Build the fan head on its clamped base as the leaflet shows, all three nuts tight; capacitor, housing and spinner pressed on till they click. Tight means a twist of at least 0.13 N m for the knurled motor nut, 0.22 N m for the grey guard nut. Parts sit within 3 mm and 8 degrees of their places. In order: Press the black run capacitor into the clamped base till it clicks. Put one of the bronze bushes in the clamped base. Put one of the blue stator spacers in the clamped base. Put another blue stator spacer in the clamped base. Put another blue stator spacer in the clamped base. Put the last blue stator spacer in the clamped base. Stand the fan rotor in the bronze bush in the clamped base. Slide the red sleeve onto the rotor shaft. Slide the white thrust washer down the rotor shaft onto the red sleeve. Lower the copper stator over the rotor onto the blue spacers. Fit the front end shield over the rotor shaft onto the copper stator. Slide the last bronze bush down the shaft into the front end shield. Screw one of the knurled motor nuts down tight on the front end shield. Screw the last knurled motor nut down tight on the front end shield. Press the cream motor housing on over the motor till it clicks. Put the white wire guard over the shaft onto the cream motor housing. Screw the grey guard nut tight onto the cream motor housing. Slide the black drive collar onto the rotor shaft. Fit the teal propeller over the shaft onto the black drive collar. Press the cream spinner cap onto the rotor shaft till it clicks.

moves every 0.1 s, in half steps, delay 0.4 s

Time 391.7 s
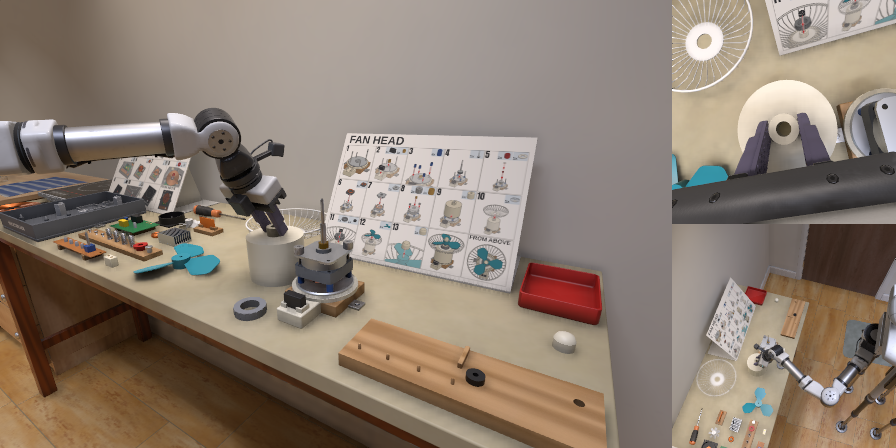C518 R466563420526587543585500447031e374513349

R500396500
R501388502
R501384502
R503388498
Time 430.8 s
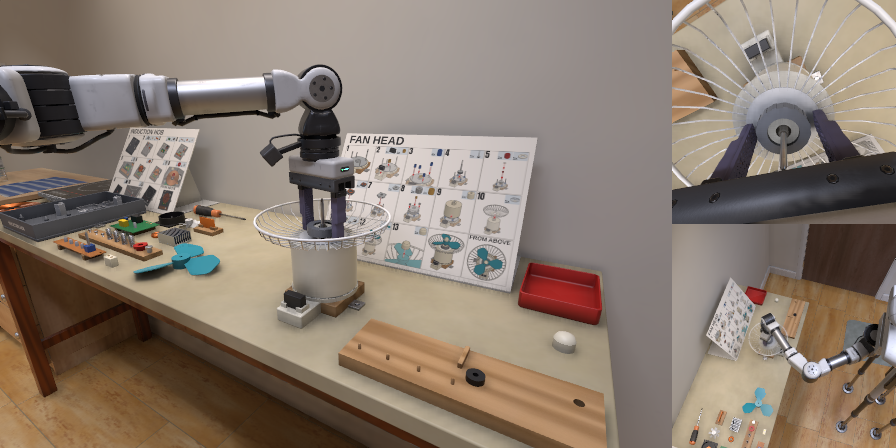C518 R491556395500600500422500563065e407501363

R500500500500394500500
R500500500500394500500
R500500500500394500500
R500500500500394500500
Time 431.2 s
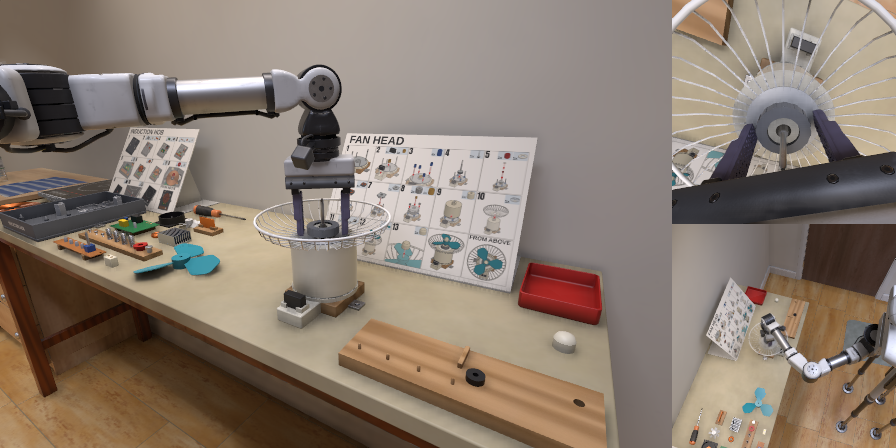C518 R491556395500600500400500490065e407501363

R500500500500394500500
R500500500500394500500
R500500500499394498500
R500500500501392497500e498508501
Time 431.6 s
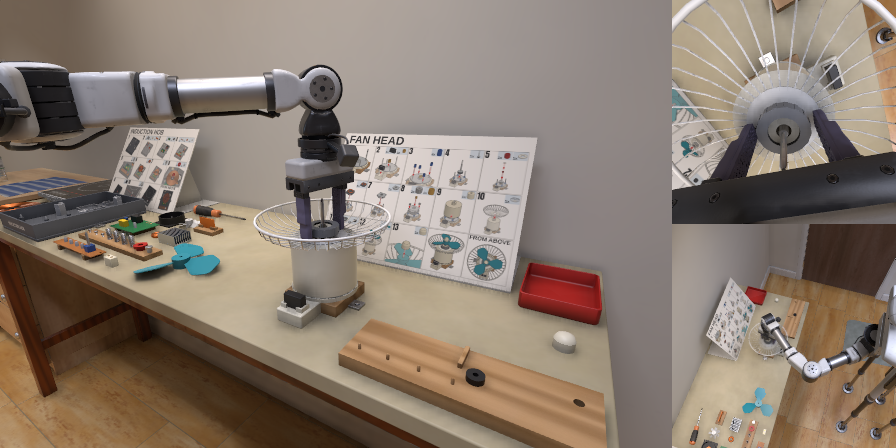C518 R491556395500600500436500423065e407500363

R500500500500392500500
R500500500500394500500
R500500500500394500500
R500500500500394500500
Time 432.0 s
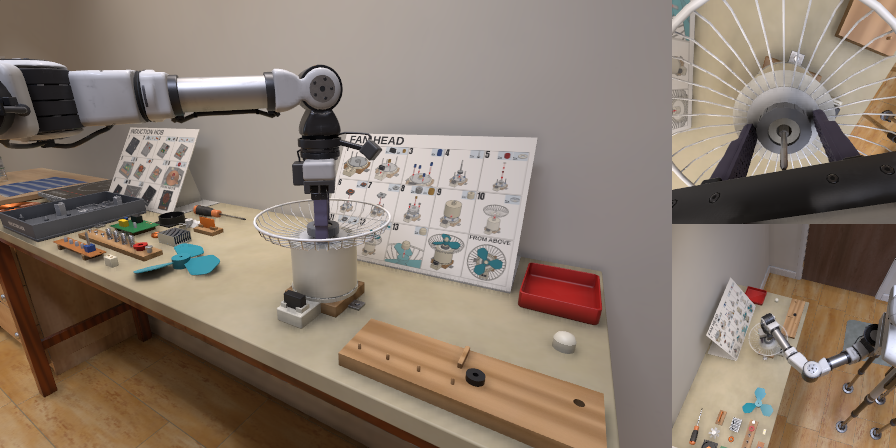C518 R491556395500600500510500400065e407499363

R500500500500394500500
R500500500500394500500
R500500500500394500500
R500500500500394500500
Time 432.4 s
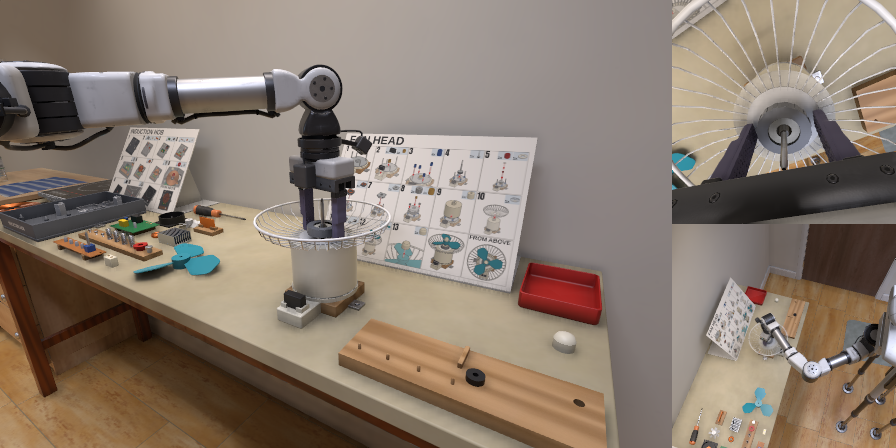C518 R491556395500600500577500437065e407500363

R500500500500394500500
R500500500500394500500
R500500500502394499500
R500500500502394499500
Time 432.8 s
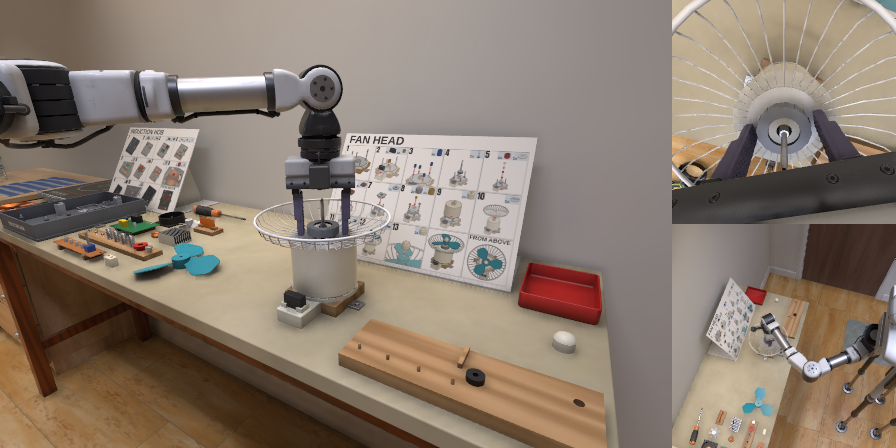C518 R491556395500600500600500510065e407500363

R500500500499400498500
R500500500499436498500
hold
hold
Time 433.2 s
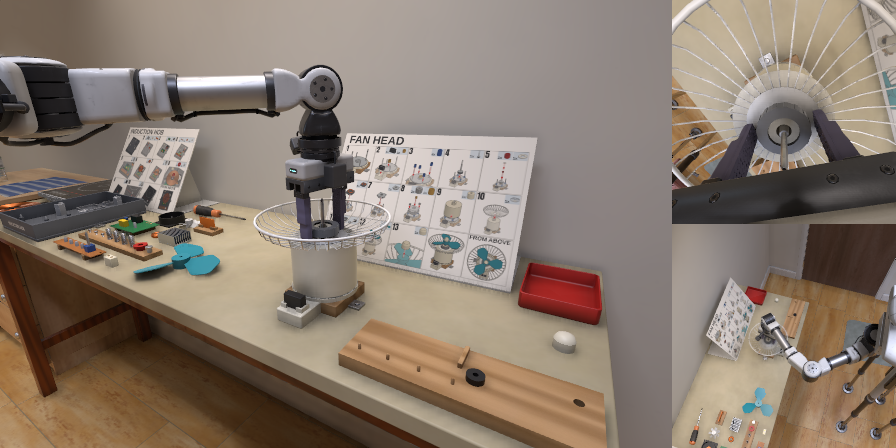C518 R491556395500600500564500577065e407499363

R500498500500500500482
hold
hold
hold
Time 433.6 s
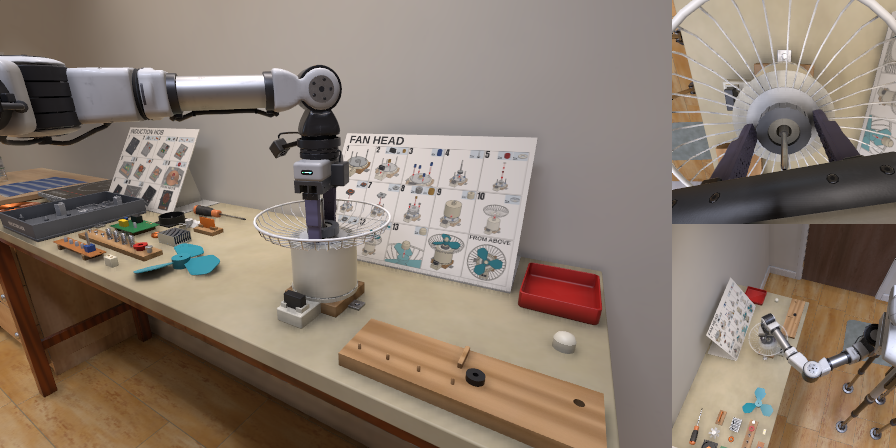C518 R491556395500600500530500595065e407499363

hold
hold
hold
R500500500500500500495
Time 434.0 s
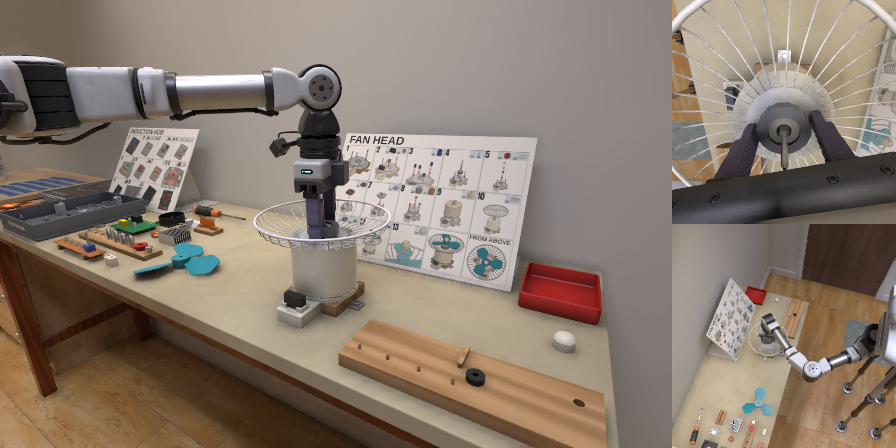C518 R491556395500600500530500595053e407498363

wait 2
R500500500500544500500
R500500500500588500500
R500500500501606502500
R500500500501606502500
R500502500501606502500
R500502500501606502500
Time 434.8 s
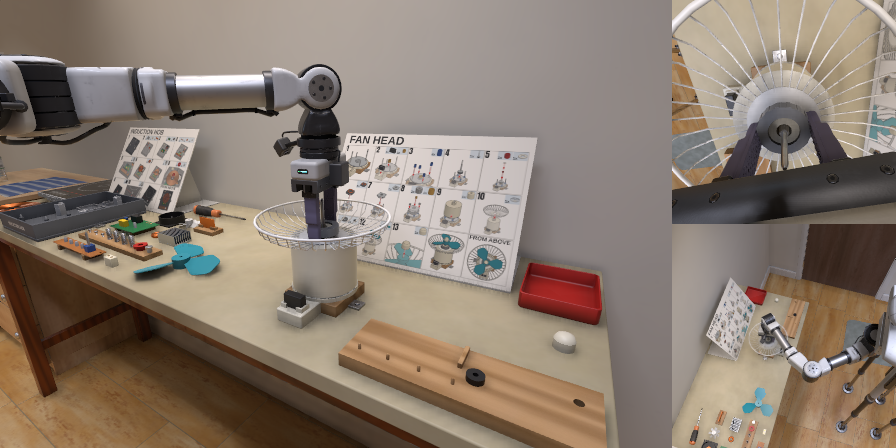C518 R491556395501600500550500587051e407498363

R499500498501606502500e497508499
R499500498501606502500
R500502500501606502500
R498502501501606502500
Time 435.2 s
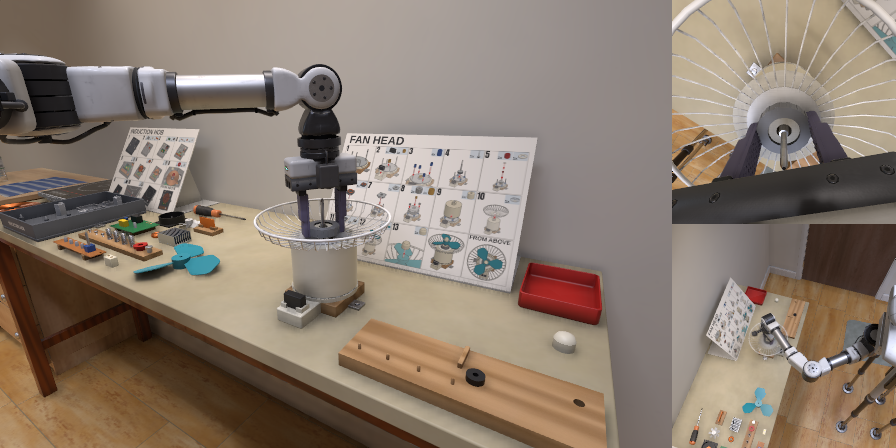C518 R492556395501600500596499526051e407498363

R498500501501606502500
R498500501501608502500
R500500500501608502500
R500500500501606502500
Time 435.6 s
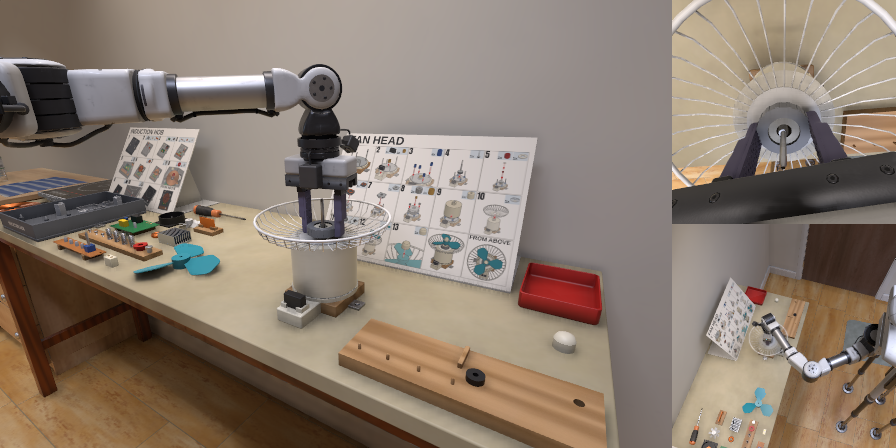C518 R492556394500600500587500451051e407499363

R500500500500606500500
R501500502500606500500
R501500502502606499500
R500500500503606501500
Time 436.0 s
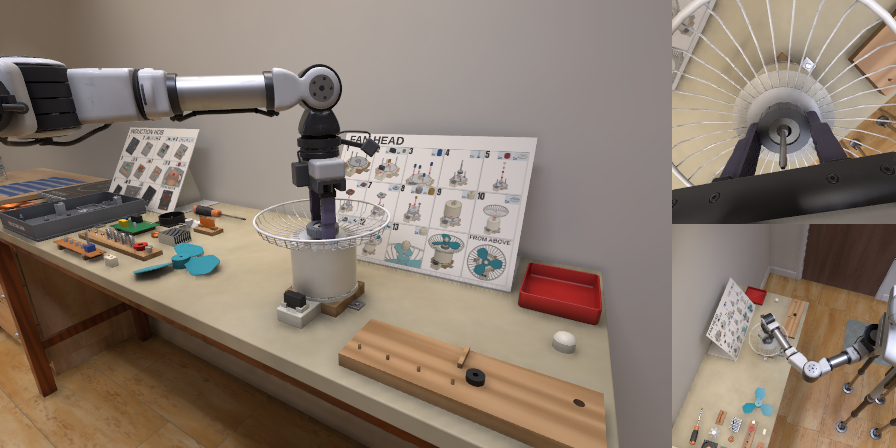C518 R491556394500600500526500404051e407499363

R500500500503606501500e498510501
R500500500500606500500
R500500500500606500500
R500500500500606500500
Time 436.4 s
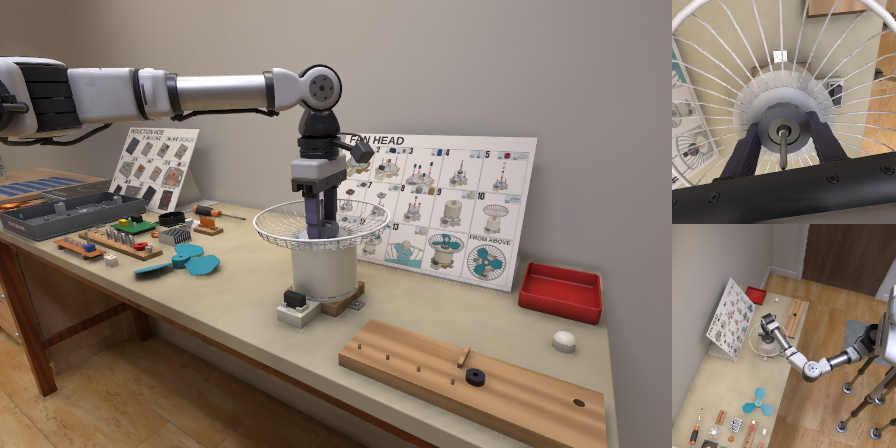C518 R491556395500600499451500413051e407499363

R500500500502608499500
R500500500500608500500
R500500500500606500500
R500500500500606500500
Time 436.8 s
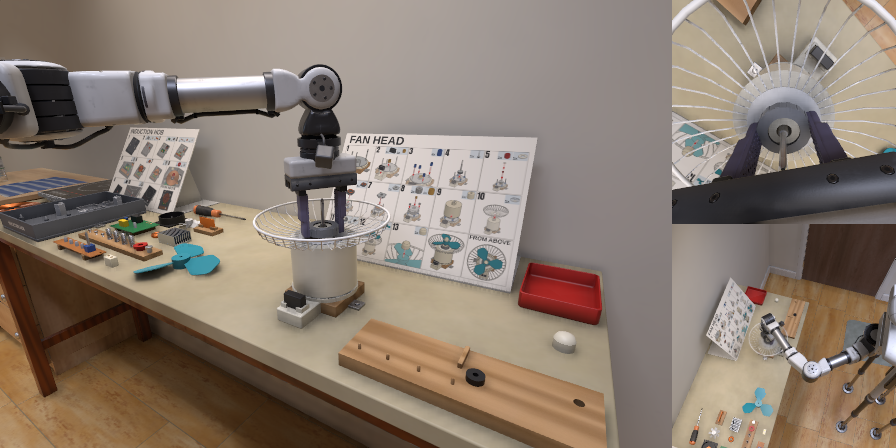C518 R491556395500600500404500473051e407500363

R500500500500606500500e497506499
R500500500500598500514
R500500500500562500500
R500500500500524500500
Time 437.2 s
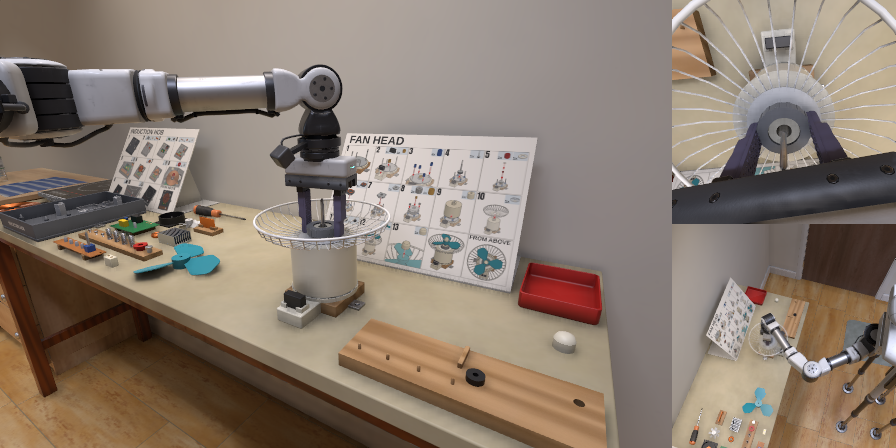C518 R491556395500600500413500549051e407499363

R500500500
R500500500500492500500
R500500500500456500500
R500500500499416498500
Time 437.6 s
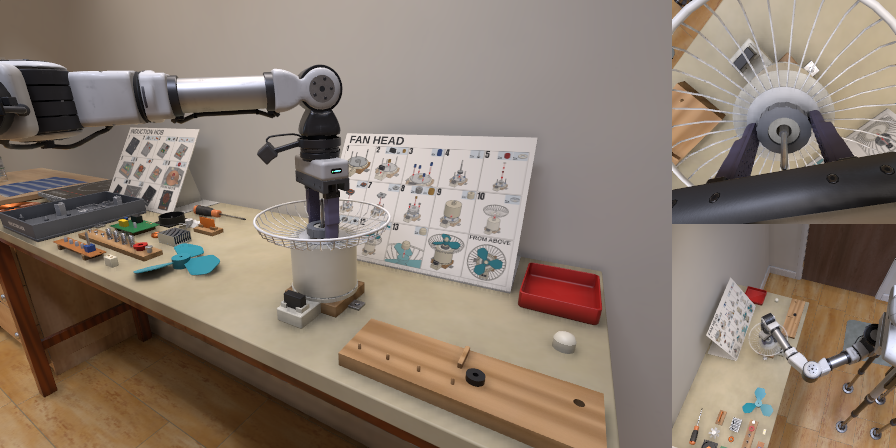C518 R491556395500600500454500589064e407500363

R500500500499398498500
R500500500500394500500
R500500500500394500500
R500500500500394500500e500504500
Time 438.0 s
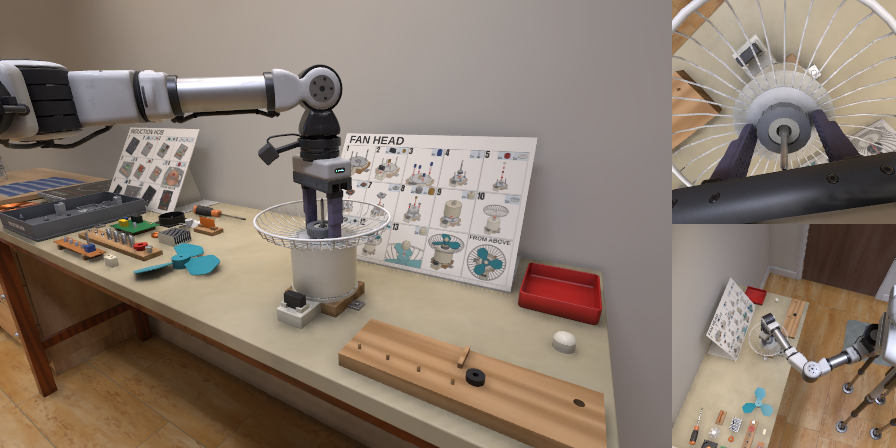C518 R491556395500600500436500577065e407500363

R500500500499394498500
R502500499499394498500
R500500500500394500500
R500500500500394500500
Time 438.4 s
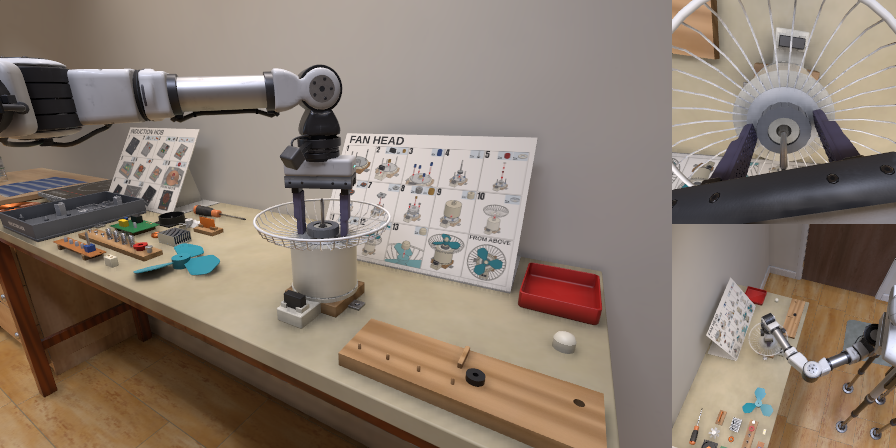C518 R491556395500600500400500510065e407499363

R500500500500392500500
R500500500500392500500
R500500500499394498500
R500500500499394498500e498508501
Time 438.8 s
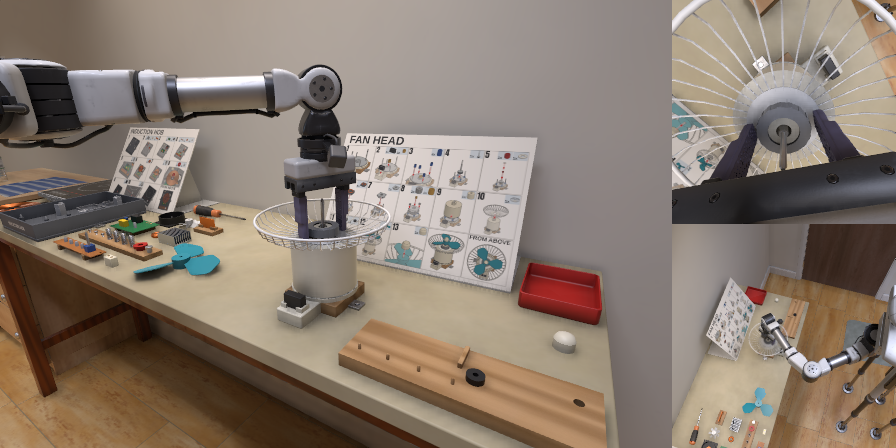C518 R491556395500600500423500437065e407499363

R500500500500394500500
R500500500500394500500
R500500500500394500500
R500500500500394500500
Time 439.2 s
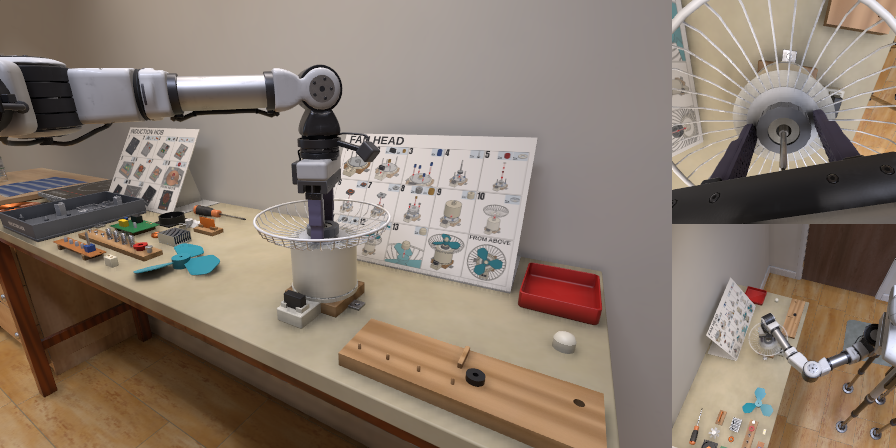C518 R491556395500600500490500400065e407499363

R500500500500394500500
R500500500500394500500
R500500500500394500500
R500500500500394500500
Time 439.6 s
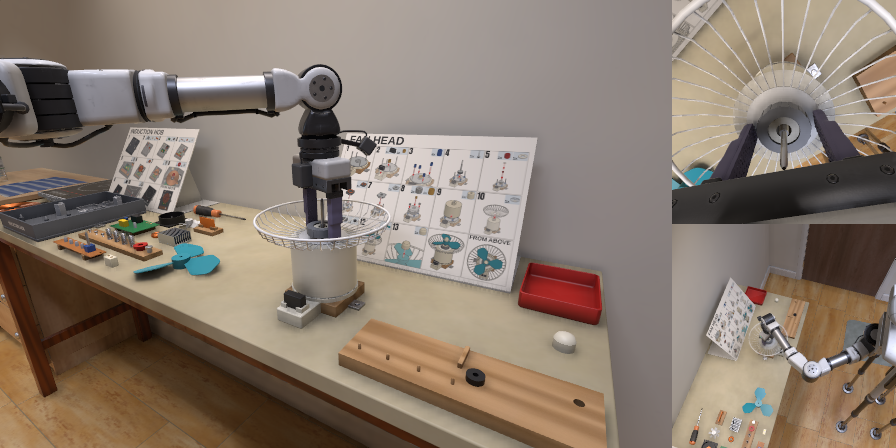C518 R491556395500600500564500423065e407499363

R500500500502394499500
R500500500502394499500
R500500500499394498500
R500500500499392498500
